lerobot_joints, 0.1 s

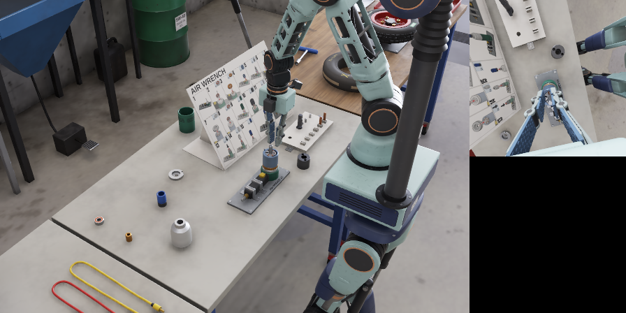R joints -24 22 -32 135 26 28 62, 361 -32 968, 0 0 -100, -100 4 0, 16. Torso joints 447. Base. Camera -330 1188 2029, 44 -64 -63, -83 -56 -1
{"j1.pos": -23.8, "j2.pos": 22.4, "j3.pos": -32.4, "j4.pos": 135.4, "j5.pos": 26.3, "j6.pos": 27.8, "j7.pos": 61.8, "grip.pos": 12, "t1.pos": 446.9, "forward.pos": 0.0, "left.pos": 0.0, "turn_left.pos": 0.0}

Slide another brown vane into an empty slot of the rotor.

{"j1.pos": -24.1, "j2.pos": 20.4, "j3.pos": -34.8, "j4.pos": 134.7, "j5.pos": 23.1, "j6.pos": 30.4, "j7.pos": 61.8, "grip.pos": 12, "t1.pos": 446.9, "forward.pos": 0.1, "left.pos": 0.0, "turn_left.pos": 0.0}
